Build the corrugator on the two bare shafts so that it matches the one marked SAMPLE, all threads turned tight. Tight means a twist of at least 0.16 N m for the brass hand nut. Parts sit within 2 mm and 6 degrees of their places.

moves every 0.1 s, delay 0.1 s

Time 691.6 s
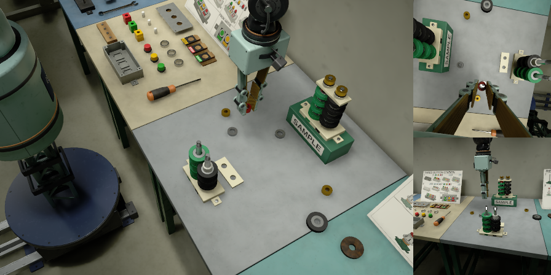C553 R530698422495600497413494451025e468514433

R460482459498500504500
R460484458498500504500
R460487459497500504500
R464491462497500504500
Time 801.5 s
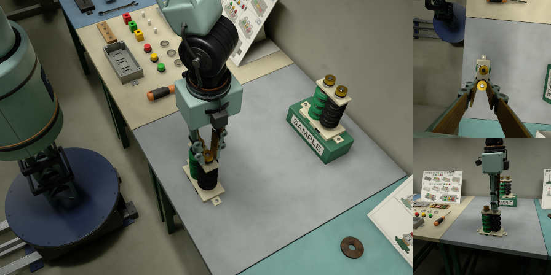C553 R505695381500600500596500530029e452507406

R500500500500543500500
R501500500501540500510
R501500500501527500508
R501500500500513500500
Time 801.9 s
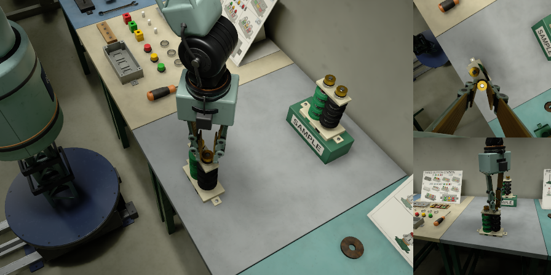C553 R505695381500600501597500476038e452508406

hold
hold
R500500500500500500500
hold
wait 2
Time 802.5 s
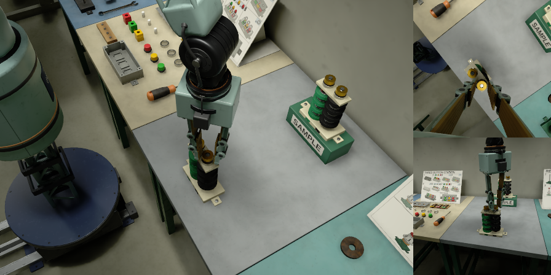C553 R505695381500600500596500473037e452508406

R500500500500483500500
R500500500500466500500
R500500500500457500500
R500500500500457500500
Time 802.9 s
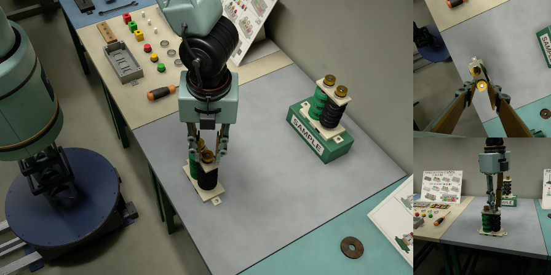C553 R505695381500600500599500511037e453508406

R500500500500457500500
R500500500500457500500
R500500500500458500500
R500500500500458500500
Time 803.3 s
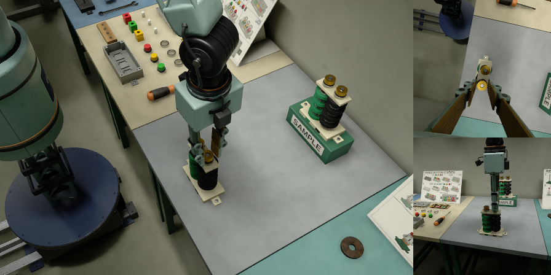C553 R505695381500600500574500567037e453508406

R500499500500458500500
R500499500500460500483
R500500500500473500500
R500501500500490500500
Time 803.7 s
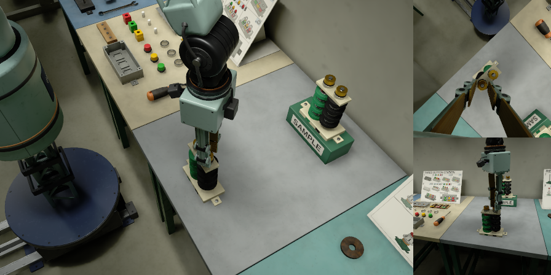C553 R505694381500600500530500595037e452507406

R500500500500513500500
R500500500500532500500
R500500500500541500500
R500500500500543500500
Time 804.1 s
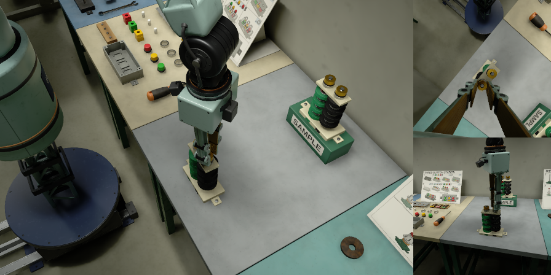C553 R505695382500600501561500579028e452508406

R500500500500543500500
R500500500500543500500
R500500500500542500500
R500500500500542500500
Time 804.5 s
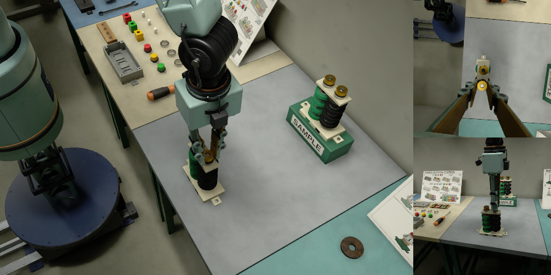C553 R505695381500600500596500529028e452507406

R500500500500542500500
R501500500500540500510
R501500500500528500509
R501500500501511500500
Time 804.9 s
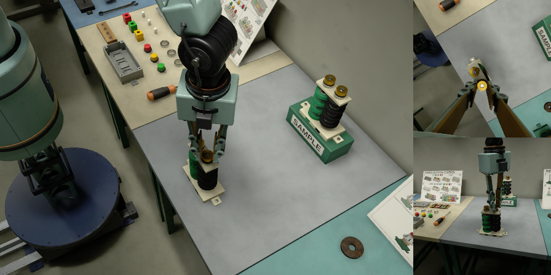C553 R505695381500600500597500476034e452507406

R500500501501487500500
R500500500500468500500
R500500500500458500500
R500500500500457500500
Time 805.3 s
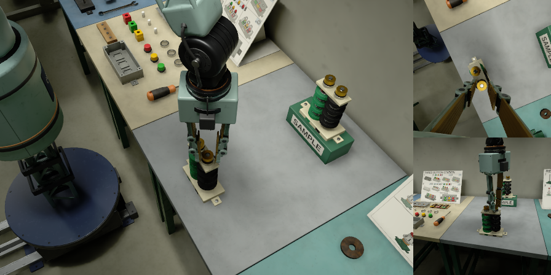C553 R506695382500600500599500511037e452508406

R500500499500457500500
R500499500500457500500
R500499500500458500500
R500500500500458500500
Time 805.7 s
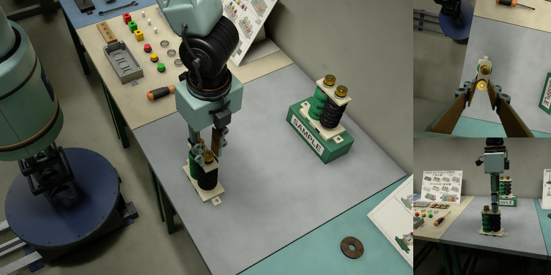C553 R506694381500600500574500567037e452508406

R500500500500458500500
R500500500500460500483
R500500500500473500500
hold
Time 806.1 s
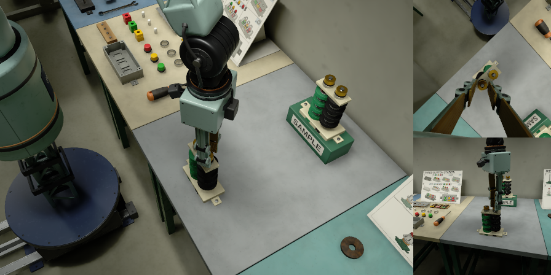C553 R506694381500600500530500595030e452508406

R500500500500513500500
R500500500500532500500
R500500500500542500500
R500500500500543500500
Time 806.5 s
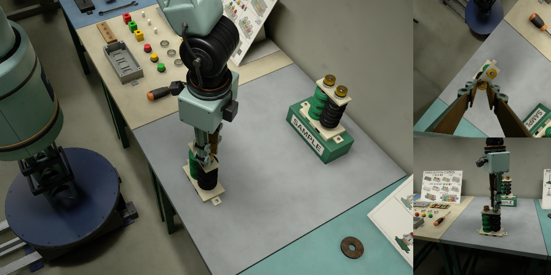C553 R506694381500600500561500579029e452508406

R500500500500543500500
R500500500500542500500
R500500500500542500500
R500500500500543500500
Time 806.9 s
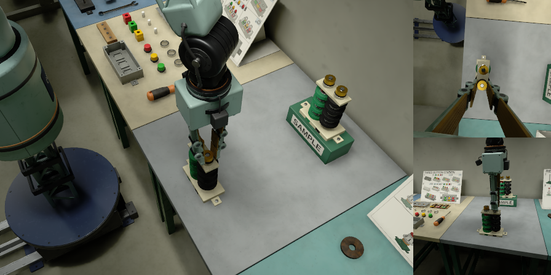C553 R505695381500600500596500530029e452507406

R500500500500543500500
R501500500500540500510
R501500500500527500508
R501500500500513500500
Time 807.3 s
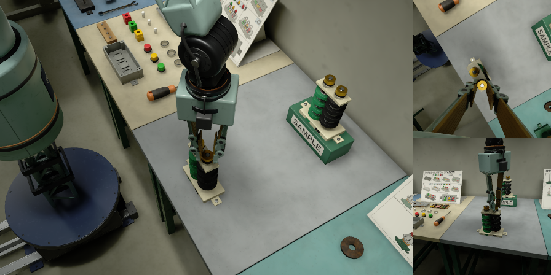C553 R505695381500600500597500476035e452507406

hold
hold
hold
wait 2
R500500500500483500500
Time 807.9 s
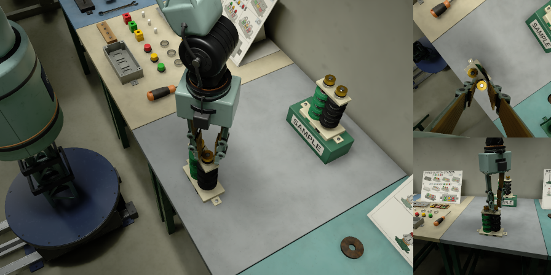C553 R505695381500600500596500473037e452507406

R500500500500466500500
R500500500500458500500
R500500500500458500500
R500500500500458500500
